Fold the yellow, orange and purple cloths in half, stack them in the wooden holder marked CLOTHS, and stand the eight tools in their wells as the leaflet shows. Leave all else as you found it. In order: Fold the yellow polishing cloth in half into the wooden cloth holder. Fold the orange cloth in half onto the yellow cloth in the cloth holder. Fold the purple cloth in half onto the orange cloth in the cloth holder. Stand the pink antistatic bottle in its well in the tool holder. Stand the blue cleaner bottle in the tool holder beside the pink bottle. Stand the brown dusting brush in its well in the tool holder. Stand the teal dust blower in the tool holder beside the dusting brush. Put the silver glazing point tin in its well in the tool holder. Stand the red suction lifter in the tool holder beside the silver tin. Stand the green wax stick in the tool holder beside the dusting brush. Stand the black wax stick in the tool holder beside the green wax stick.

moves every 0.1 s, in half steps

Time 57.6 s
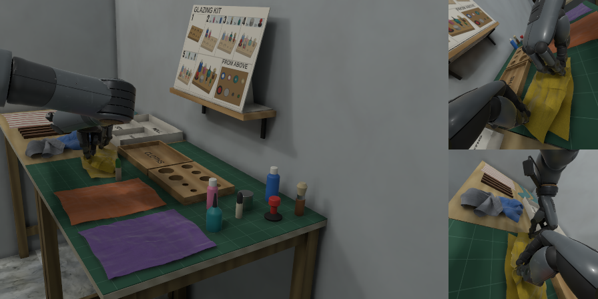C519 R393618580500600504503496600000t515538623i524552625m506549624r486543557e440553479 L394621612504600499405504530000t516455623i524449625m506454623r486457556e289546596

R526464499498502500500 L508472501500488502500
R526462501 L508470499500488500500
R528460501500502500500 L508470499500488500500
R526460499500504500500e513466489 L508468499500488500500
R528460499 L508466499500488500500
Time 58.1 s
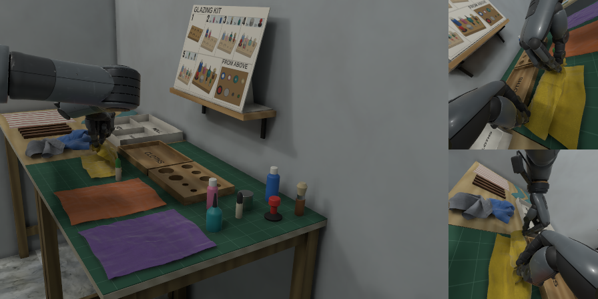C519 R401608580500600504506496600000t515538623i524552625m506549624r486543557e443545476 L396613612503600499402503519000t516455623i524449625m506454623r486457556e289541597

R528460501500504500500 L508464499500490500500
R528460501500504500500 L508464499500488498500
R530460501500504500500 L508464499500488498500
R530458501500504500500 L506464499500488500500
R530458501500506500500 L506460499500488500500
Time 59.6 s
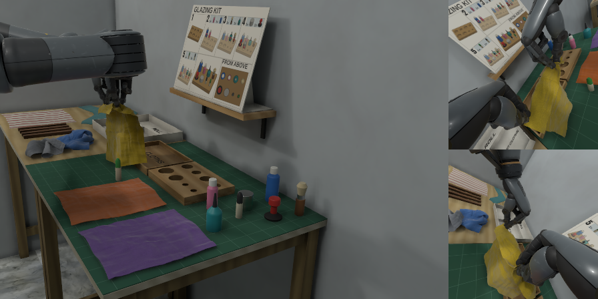C519 R418573581501600506517494598000t515538623i524552625m506550624r486543557e448525469 L400579610507600501401507490000t516455623i524449625m506454623r486457556e285521594

R510452499502504500500 L500454498500492498500
R508458499e499474494 L500456498500494498500
R506462501502502498500 L500462498500496500500
R504470500 L500468500500496500500
R502476498500502500500 L500476500
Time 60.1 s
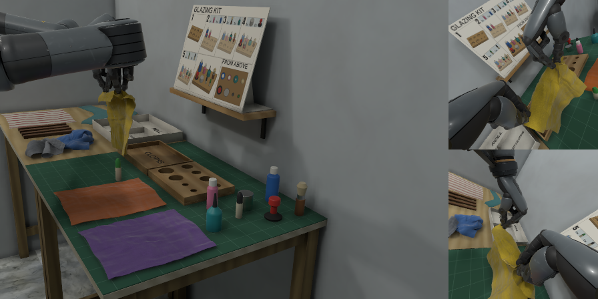C519 R419563581501600508519492598000t515538623i524552625m506550624r486543557e447520468 L400569610508600501401508485000t516455623i524449625m506454623r486457556e284515591

R502484498500502500500 L500484500500498498500
R502490500 L500490500
L500496500
R500498500
hold
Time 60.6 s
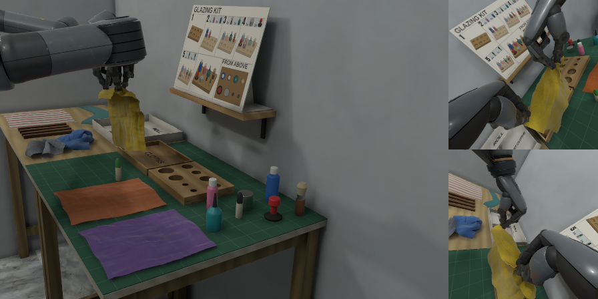C519 R420561581501600508519492598000t515538623i524552625m506550624r486543557e447519468 L400567610509600501402509485000t516455623i524449625m506454623r486457556e284513590

hold
hold
hold
hold
hold
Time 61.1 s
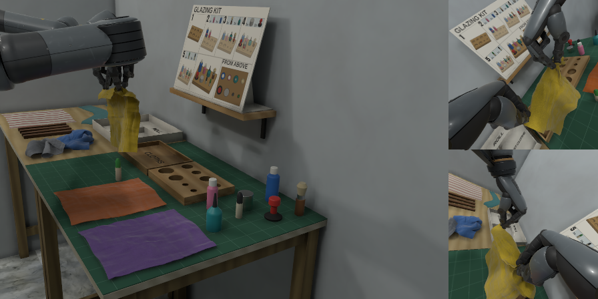C519 R420561581501600508519492598000t515538623i524552625m506550624r486543557e447519468 L400567610509600501402509485000t516455623i524449625m506454623r486457556e284513590

hold
hold
hold
hold
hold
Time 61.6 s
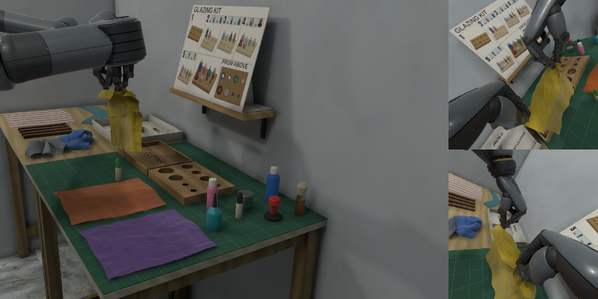C519 R420561581501600508519492598000t515538623i524552625m506550624r486543557e447519468 L400567610509600501402509485000t516455623i524449625m506454623r486457556e284513590

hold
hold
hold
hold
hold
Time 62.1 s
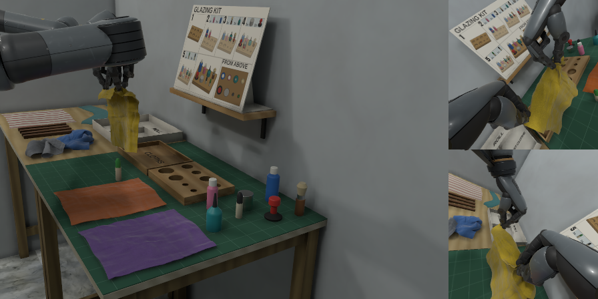C519 R420561581501600508519492598000t515538623i524552625m506550624r486543557e447519468 L400567610509600501402509485000t516455623i524449625m506454623r486457556e284513590

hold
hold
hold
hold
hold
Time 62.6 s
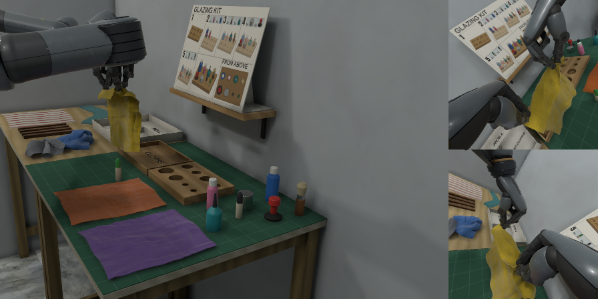C519 R420561581501600508519492598000t515538623i524552625m506550624r486543557e447519468 L400567610509600501402509485000t516455623i524449625m506454623r486457556e284513590

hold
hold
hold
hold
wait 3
R502500498 L502500502
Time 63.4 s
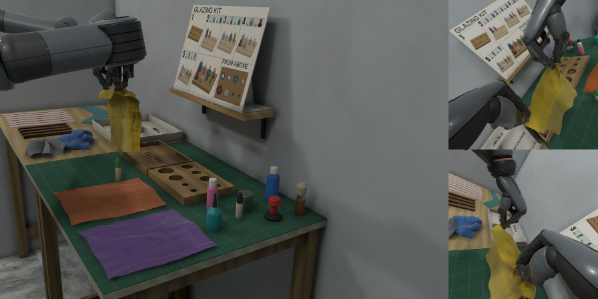C519 R420561581501600508519492598000t515538623i524552625m506550624r486543557e447519468 L400567610509600501402509485000t516455623i524449625m506454623r486457556e284513590

R504500500 L504500502
R508500503502502498500 L506500505500498500500
R511500505502504498500 L509500507
R515502508502504498500 L513500509500498498500
R519504508504504498500 L517500512502496496500
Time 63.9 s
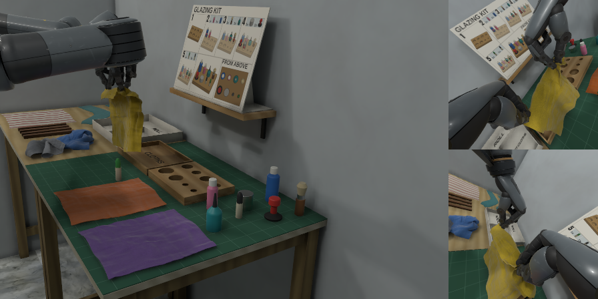C519 R422561582503599510521490597000t515538623i524552625m506550624r486543557e447519468 L403567611510600501402510483000t516455623i524449625m506454623r486457556e285518593

R521506508504506498500 L519500514502496496500
R525508509506506499500 L521500514500498496500
R523512511506506499500 L519506514500498496500
R521516510506508499500 L519512514500498496500
R519520508506508499500 L517518514502498496500
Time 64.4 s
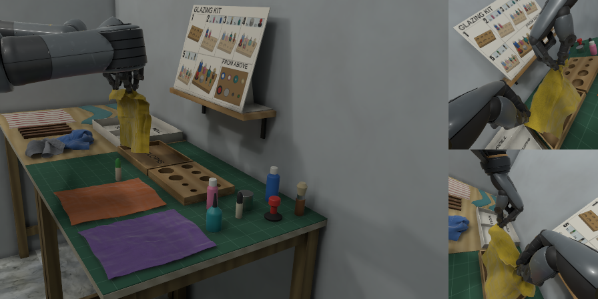C519 R428564585504599515526485595000t515538623i524552625m506550624r486543557e448523468 L408568615513599502403513481000t516455623i524449625m506454623r486457556e289527596

R517524506506506497500 L515524514502498496500
R517526506506506497500 L515528512503498494500
R517526508506508499500m500481488e502514498 L517528512503498494500
R517524508506506499500 L517526514500498496500
R517522510506506497500 L517522514500498496500
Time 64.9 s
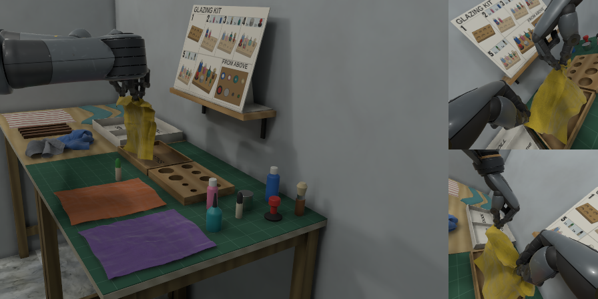C519 R432570588506598520531479593000t515538623i524552625m506550624r486543557e448527468 L413575618518598503404518479000t516455623i524449625m506454623r486457556e292534598

R519524510504506496500 L515524512503498494500
R519524508504506496500 L515522512503498494500
R519522510506506497500 L515524512500496496500
R519522510506504499500 L517524512500496496500
R519524510506504499500 L517522514503498494500
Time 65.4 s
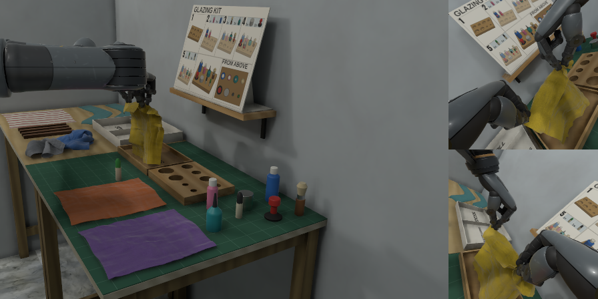C519 R437576591509596525535473590000t515538623i524552625m506550624r486543557e448533469 L418581622522598505405522477000t516455623i524449625m506454623r486457556e295541599

R519524510504506496500 L517522514502498496500
R519522510504504496500 L517524512502498496500
R519522510504504496500 L517522512502498496500
R519524508504504498500 L517522514500498496500
R519522510504504498500 L517522514500498496500
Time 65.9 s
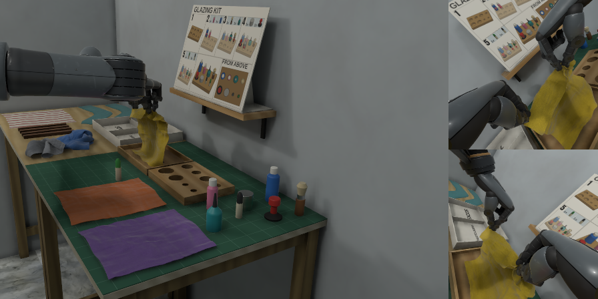C519 R442582595512595529537469587000t515538623i524552625m506550624r486543557e447539471 L423587625525597506406526476000t516455623i524449625m506454623r486457556e299548599

R519522510504504498500 L517522512502498496500
R519524510504504496500 L517522512502498496500
R519522510504504496500 L517522512500498496500
R517520510504504498500 L517520514500498496500
R517518508504504498500e495510508 L515518512
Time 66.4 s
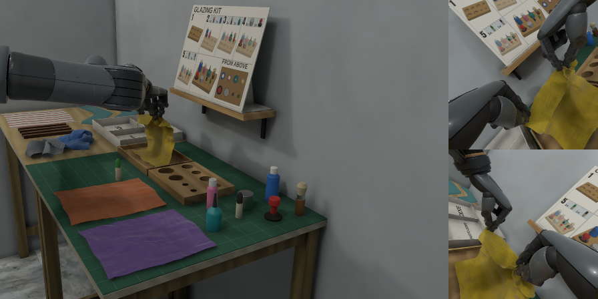C519 R447588598515594532540465585000t515538623i524552625m506550624r486543557e445544472 L428593628528596507408529475000t516455623i524449625m506454623r486457556e304554599

R513516508 L511514509502498498500
R511512505502502498500 L509512509502498498500
R510510503 L505510507
R506508503 L504506504
R504504500500502500500 L502502502
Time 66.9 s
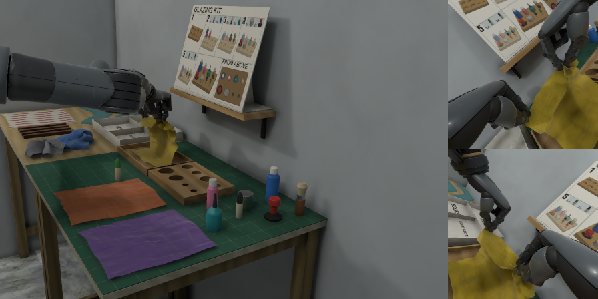C519 R450591600516593533540463584000t515538623i524552625m506550624r486543557e444546474 L430596630529595508408530474000t516455623i524449625m506454623r486457556e306557599

L502500502
hold
hold
hold
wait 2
R498498498 L494496499
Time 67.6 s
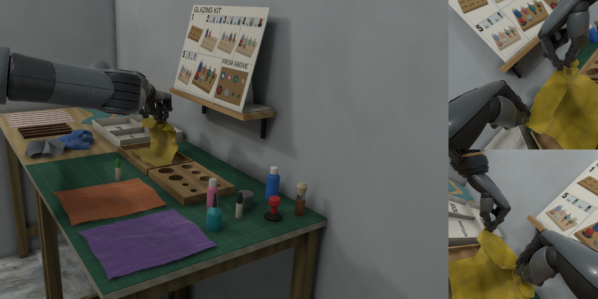C519 R450591600516593533541463583000t515538623i524552625m506550624r486543557e444546474 L431596630529595508408530474000t516455623i524449625m506454624r486457556e307557599

R494494495 L490492497
R487486492498498500500 L485486494e485480504
R481480490498498502500 L479480494500502502500e479476504
R477476487496498502500 L475474491500502504500e477472504
R473472487496496502500 L471470489
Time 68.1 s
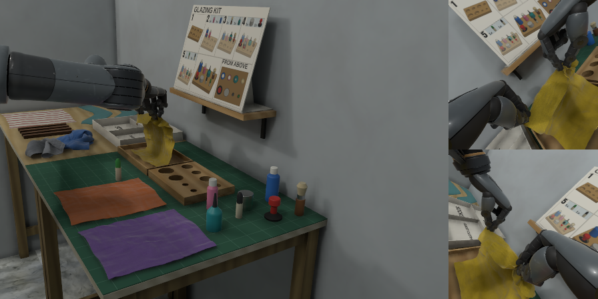C519 R445587598515594531539465585000t515538623i524552625m506550624r486543557e445544473 L426591628528596508408529475000t516455623i524449625m506454623r486457556e303552599

R471472487496496502500 L469472489500502504500
R472472485494496501500 L469472489497502506500
R472474485494496501500 L471470489
R471474487494496503500 L469472487500502504500
R471474487494496503500e502474496 L469474487499504506500
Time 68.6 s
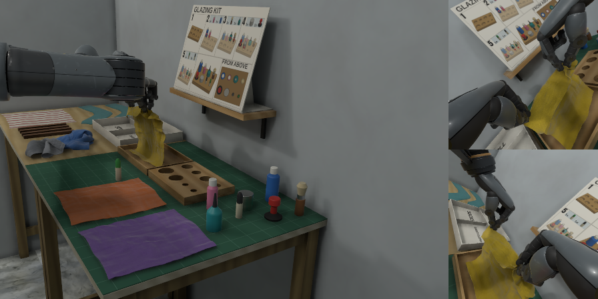C519 R437580594511595528537470588000t515538623i524552625m506550624r486543557e447538471 L418584625525597506406526476000t516455623i524449625m506454623r486457556e295544599

R471472487494496501500e503472494 L469472489499504506500
R470476485494496501500e503476494 L469472489499502506500
R470478485494496503500e502478496 L469476487497502506500
R471474487494496503500e502474498 L469474489499502506500
R469476487494496501500e502478498 L469476487499502506500
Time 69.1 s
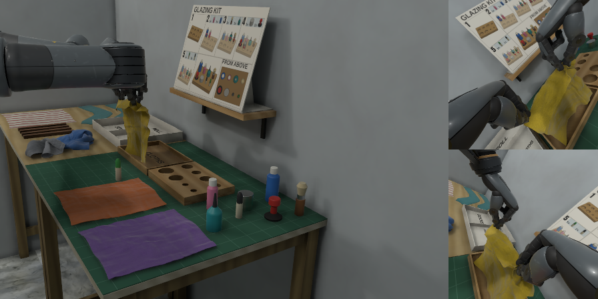C519 R429573590508597523533476591000t515538623i524552625m506550624r486543557e447532471 L410578621520598505405521478000t516455623i524449625m506454623r486457556e289532597

R471478489494496501500e500478500 L473476489499502506500
R477482489494496501500 L477480491499504506500
R483488492496496502500 L483486492
R491492495 L489492495
R498498498
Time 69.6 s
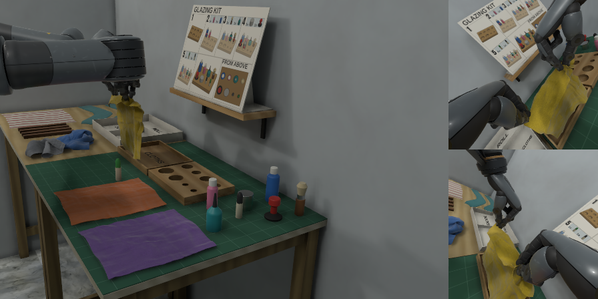C519 R424570588507598520531479593000t515538623i524552625m506550624r486543557e447528471 L405574619517598504404518480000t516455623i524449625m506454623r486457556e286523594

R502502500 L500502502
R506508503500502500500 L504506504
R508510505502502500500 L508510505500498498500
R509514505504504498500 L509514507500498496500
R513518506 L511518507500498496500
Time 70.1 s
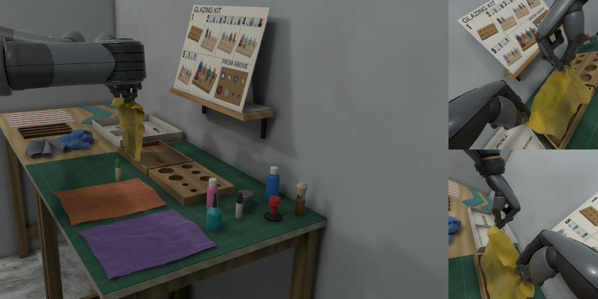C519 R425572589508597522532477592000t515538623i524552625m506550624r486543557e447530471 L407576620519598504404520479000t516455623i524449625m506454623r486457556e287526595

R515522508504504498500 L513520509500498496500
R517524510506506497500 L515522512500498496500
R517524510506506497500 L517524512502498496500
R519524510504504498500 L517524510502498496500
R519524510504504498500 L517522512500498496500
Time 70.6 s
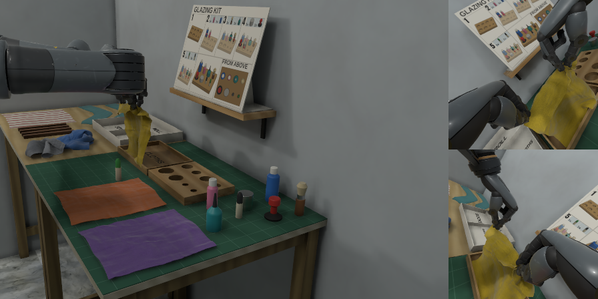C519 R430578592510596526536472589000t515538623i524552625m506550624r486543557e447535472 L412582623523597505405523477000t516455623i524449625m506454623r486457556e290535597

R519522510504504496500 L517522512500498496500
R517522510504504496500 L517522512502498496500
R519524510506506499500 L517522512502498496500
R519524510506506499500 L517522510502498496500
R519522510504504498500e495516506 L517522510500498496500
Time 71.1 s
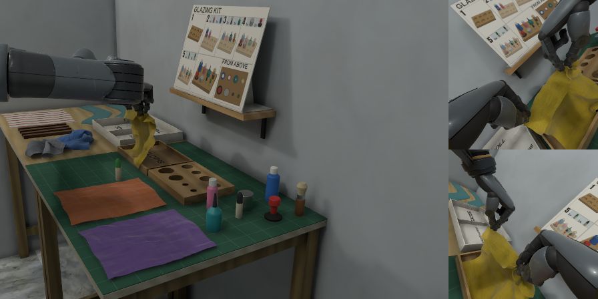C519 R435584595513595530539468586000t515538623i524552625m506550624r486543557e446541473 L417588626526596507407527476000t516455623i524449625m506454623r486457556e293543598

R519524510504504498500e495512506 L517522512500498496500
R521522510504504496500 L517522512502498496500
R521522510504504496500 L517522510502498496500
R519522510 L517520510
R519524510502502498500 L517520512500498498500
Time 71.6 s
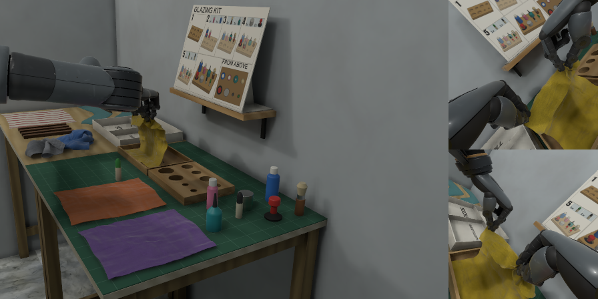C519 R440590598516593532541464584000t515538623i524552625m506550624r486543557e444545474 L422594630528596507408529475000t516455623i524449625m506454623r486457556e298550599

R521522510504502498500 L519520510500498496500
R521522510504502498500 L519520510502498496500
R521520508 L519520510502496496500
R521520508502500498500 L517520508
R521522506504500498500 L517520508500498498500
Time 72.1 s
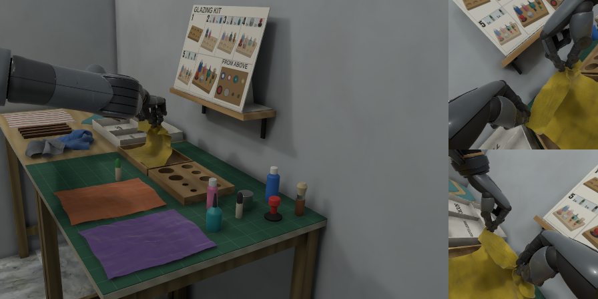C519 R446596601517592534541462583000t515538623i524552625m506550624r486543557e442549476 L427600632531595509409532473000t516455623i524449625m506454624r486457556e303557598

R519520506 L517518508502498498500
R520516504502500498500 L515516506502496498500
R518512504 L514512504
R512510503 L510508503500498498500
R508506501 L506506503
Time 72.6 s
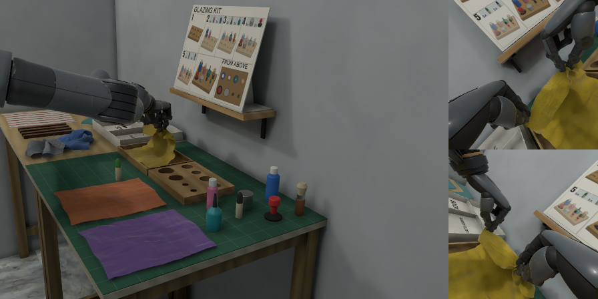C519 R450599603518592536540460582000t515538623i524552625m506550624r486543557e441552476 L431604634532594510410534471000t516455623i524449625m506454624r486457556e307562597

R504504500 L504504502
hold
hold
R502500498
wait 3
R498502498 L498502500
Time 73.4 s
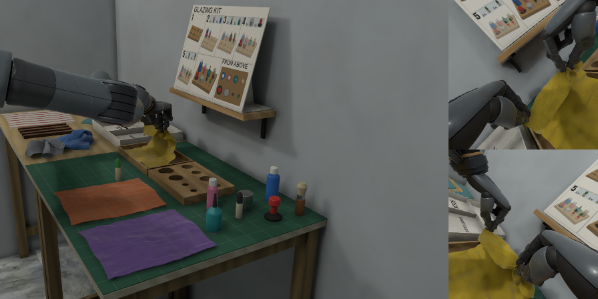C519 R451600603518592536540460582000t515538623i524552625m506550624r486543557e441553476 L431604634532594510410534471000t516455623i524449625m506454624r486457556e308562597

R496504496498500502500 L496502498500500502500
R495506493494496503500 L492504495499500506500
R493510489492494503500e508476499 L489508491497502510500
R489514487489492505500e508474501 L487512489496502514500
R487516487487492507500e504482498 L487512489496502514500
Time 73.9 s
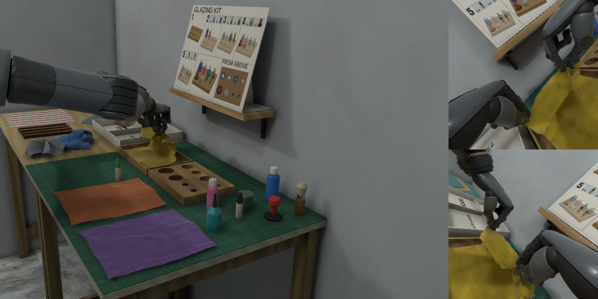C519 R448602601514594531538466586000t515538623i524552625m506550624r486543557e442549476 L429606632526596508408527472000t516455623i524449625m506454623r486457556e307561598

R487518487485490506500e504478504 L487510491496502514500
R487518487485490504500 L487512489496502516500
R487518487485490504500 L487514489496502516500
R487518487485490504500 L487512491496502514500
R488518485485490504500 L485514490496502514500
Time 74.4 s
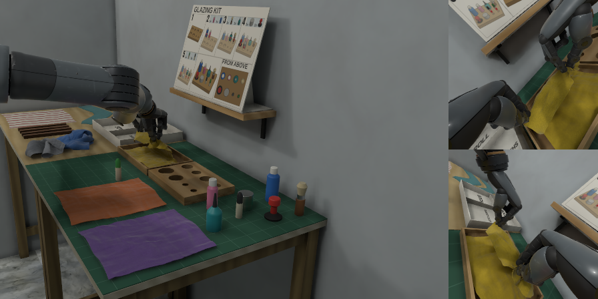C519 R445608597507598520531479593000t515538623i524552625m506550625r486543557e442544478 L426610629514599504405515473000t516455623i524449625m506454623r486457556e309558599

R487518487485490504500 L487514489496502514500
R487520487486490502500 L487512491496502514500
R487520487486490502500 L487514491496502514500
R487522487485488504500 L487514492496502514500e509486505
R489520487488488503500 L489514493496502514500e508490503
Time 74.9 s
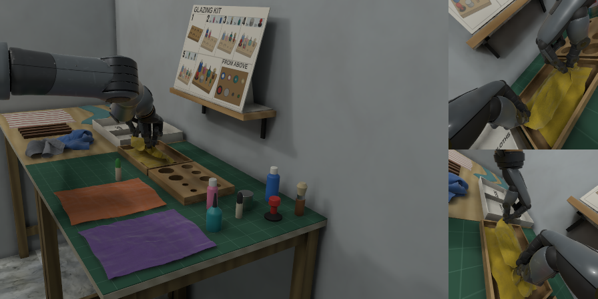C519 R441613594502600508522492597000t515538623i524552625m506550625r486543557e441540480 L422614625502600500403502475000t516455623i524449625m506454623r486457556e310556600

R489518489488490503500 L489512495499502512500
R489516489488492503500 L491512493499502512500
R493510493492494501500 L492506497499502508500
R499508494494496499500 L494504499499500506500
hold
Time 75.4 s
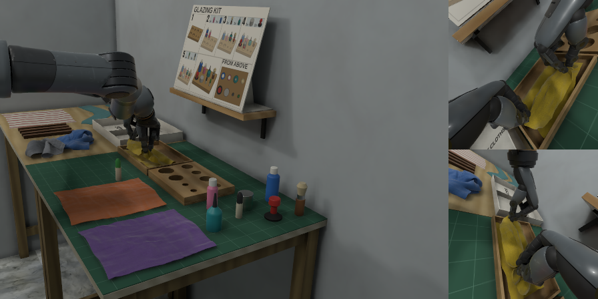C519 R439616592500600500515500599000t515538623i524552625m506550625r486543557e440538483 L420616623494600498403493476000t516455623i524449625m506455623r486457556e312556600

R500502496
L498500502500500500500
hold
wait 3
R502504496498498500500 L500500502
R502506496 L500502500
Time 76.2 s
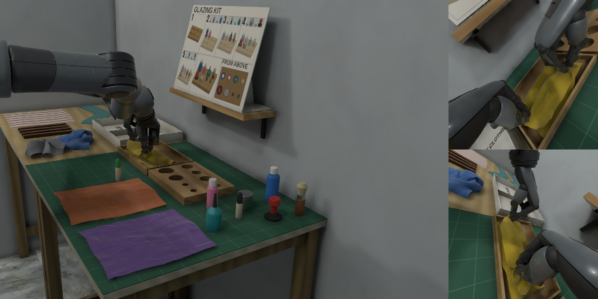C519 R439617592500600500514500599000t515539623i524552625m506550625r486543557e440538483 L420616623494600498403493476000t516455623i524449625m506455623r486457556e312556600

R505510494498494500500 L500506500500502502500
R505514492496492500500e498498504 L500510498
R505514491494490499500e495494506 L502510498502502502500
R507514491494490501500 L502512498502502502500
R505516492496492502500 L502512500500502502500
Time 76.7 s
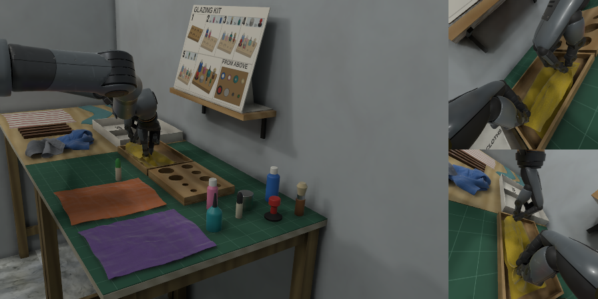C519 R439619590499600497506503600000t515539623i524552625m506550625r486543557e439538484 L421618622492600498403492478000t516455623i524449625m506455623r486457556e314557599

R505518492496494500500 L502514502500502502500
R504514496496494500500 L502512504502504500500
R504512498496494500500 L502512504502504500500
R504512498496494498500 L501512506
R504510498496496498500 L503510508500502500500
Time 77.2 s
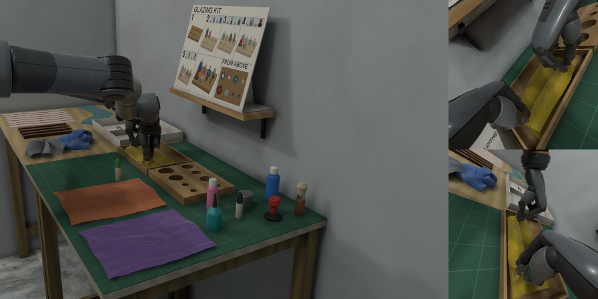C519 R440623590500600494500506600000t515539623i524552625m506550625r486543557e437541485 L422622622492600498402491481000t516455623i524449625m506455623r486457556e315559599

R504510500498496500500 L503512510500504498500
R504510502 L503512510502504498500
R504510502498498500500 L503512510502504500500
R504508502 L503510512
R502506502 L501508510500502498500
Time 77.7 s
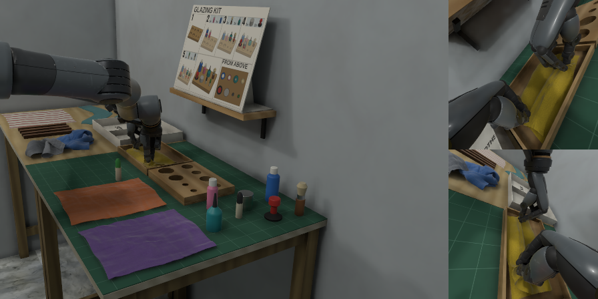C519 R440625591500600493497507600000t515539623i524552625m506550625r486543557e435543487 L423625624493600498402492484000t516455623i524449625m506455623r486457556e318560599

L499506508
R502504498 L499506506
hold
R502504498498500500500 L498504504
hold
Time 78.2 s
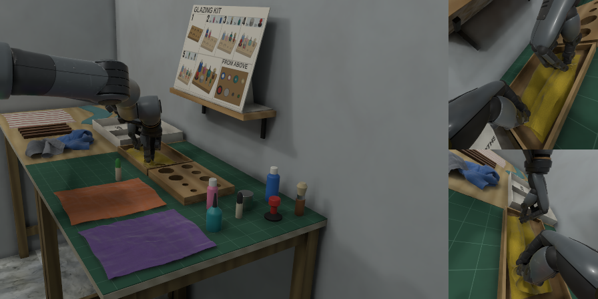C519 R440625592500600493497507600000t515539623i524552625m506550625r486543557e435544488 L424625625494600498401494485000t516455623i524449625m506454624r486457556e318560598

hold
R502498496500502500500 L498500504502500500500
R504492498502504500500 L498494504
R504484500506508499500 L498486502502498498500
R504476502508512499500 L500478502501496494500
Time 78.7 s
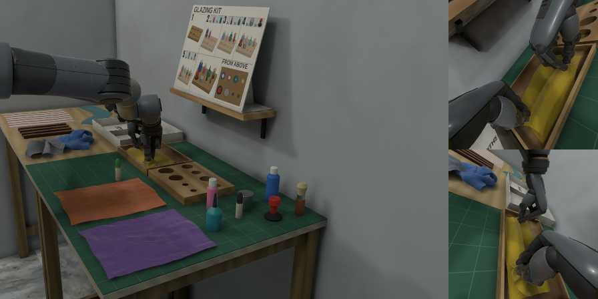C519 R441623592500600495500505600000t515539623i524552625m506550625r486543557e436542487 L424624625494600499401494484000t516455623i524449625m506454624r486457556e317560599

R506466505510516499500e515474488 L502470504501496492500
R507464507512518497500e514470485 L504466504503496490500
R507462507512518497500e514478481 L504466504503496490500
R507462507514518500500 L506468503501496490500
R507464509514518498500 L506472503501496490500
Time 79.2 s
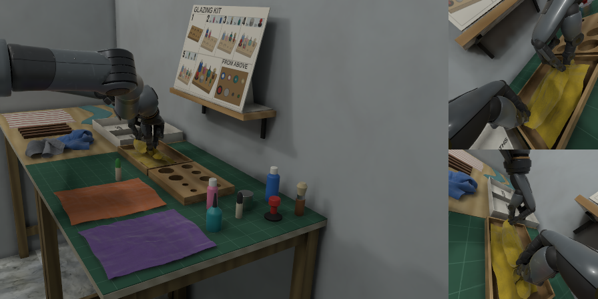C519 R443613595501600507516493598000t515539623i524552625m506550625r486543557e440537482 L425616626503600500402503480000t516455623i524449625m506454624r486457556e313558599

R509466509515518496500 L508472505503496490500
R511468509515520496500 L507472507503496488500
R513468511515520496500 L507472507503494488500
R515468512515518496500 L509476507501494488500
R515470512515518496500 L511478507501496488500
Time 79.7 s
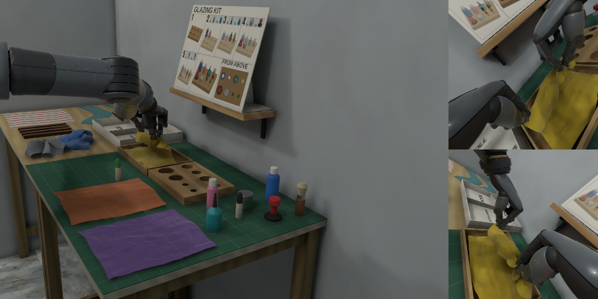C519 R446604598507598520532479592000t515539623i524552625m506550624r486543557e442541478 L427608628513599503404514476000t516455623i524449625m506454624r486457556e311557599

R517470514515520494500 L513478509504496486500
R517472514515520494500 L513480509504494486500
R517474514515520494500 L511482509503494488500
R517480512513516493500 L511484509503496490500
R513486508509510495500 L509490507503498492500
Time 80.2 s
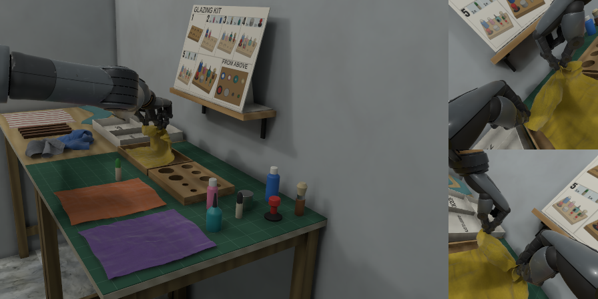C519 R451597602517594530546465582000t515539623i524552625m506549624r486543557e442546478 L431603631524597507407525473000t516455623i524449625m506454624r486457556e310559599

R508492505504508496500e497496506 L506496505503498494500
R504496504502506496500e495500506 L504498502
R506502505502504496500 L504502502500500496500
R509508505504506496500 L508508505501498494500
R513510508506508497500 L513512509503498494500
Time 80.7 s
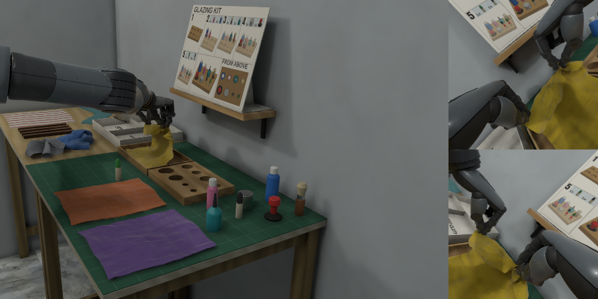C519 R453597603522592533550461577000t515539623i524551625m506549624r486543557e440547480 L433603632528596508409530472000t516455623i524449625m506454624r486457556e310561598

R515512510506508497500 L515512512503498494500
R517514510507510495500 L515512512503496492500
R517514512507510495500 L515514510503496492500
R515512512507508495500 L515514512503498492500
R517514510507506495500 L517512512503498492500
